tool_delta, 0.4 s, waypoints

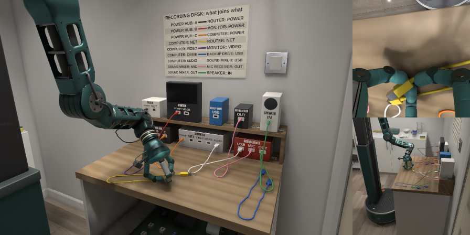R -46 427 725, 29 96 -3, -42 15 90, 13, tips 0 -16 136, 12 7 132, -13 7 136. Base. Camera 430, -1 26 97, 100 2 0

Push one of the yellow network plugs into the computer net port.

R491495473501499500487t500506497i496498499m509495494 B500500500
